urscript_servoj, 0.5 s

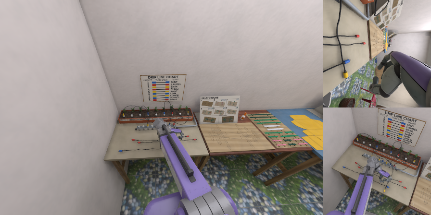R joints -6 77 53 -49 -109 65, 473 -96 139, -66 -21 -72, 24 -97 7, 9, tips 17 28 104, 18 67 105, 6 37 87, -8 31 78, -18 32 70. Torso joints 704. Base. Camera 39 152 893, 74 -17 -64, -23 -97 0
servoj([-0.0991, 1.3499, 0.053, -0.8516, -1.9042, 1.1379])
rq_move(230)
set_thumb([0.017, 0.028, 0.104])
set_index([0.018, 0.067, 0.105])
set_middle([0.006, 0.037, 0.087])
set_ring([-0.008, 0.031, 0.078])
set_little([-0.018, 0.032, 0.070])
set_torso([0.704])
set_base([0.000, 0.000, 0.0000])

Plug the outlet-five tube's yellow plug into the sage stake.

servoj([-0.0039, 1.2226, 0.090, -0.6407, -1.8922, 1.4074])
rq_move(228)
set_thumb([0.017, 0.027, 0.104])
set_little([-0.018, 0.032, 0.071])
